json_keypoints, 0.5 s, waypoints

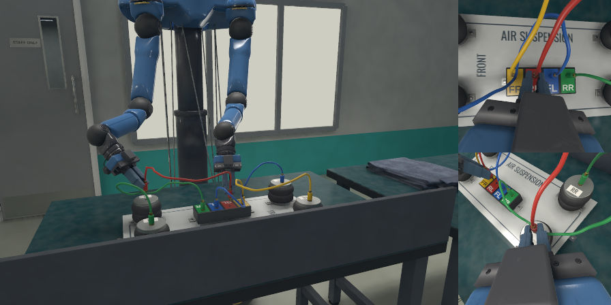R 570 -315 147, 47 55 -68, 76 -65 0, 13. L 618 -30 105, 56 -10 -82, -18 -98 0, 13. Base. Camera 1607 -362 499, -92 31 -24, 32 95 -1
{"right": {"points": [513.3, -381.0, 229.4, 557.7, -303.9, 147.2, 582.7, -325.2, 147.3]}, "left": {"points": [550.1, -17.3, 203.2, 615.0, -46.0, 105.1, 620.8, -13.6, 105.0]}, "base": [0.0, 0.0, 0.000]}

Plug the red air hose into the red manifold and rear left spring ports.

{"right": {"points": [512.4, -381.9, 214.6, 562.0, -308.3, 133.2, 577.2, -321.2, 133.3]}, "left": {"points": [549.4, -19.0, 189.3, 616.1, -41.7, 91.7, 619.7, -22.0, 91.6]}, "base": [0.0, 0.1, 0.000]}
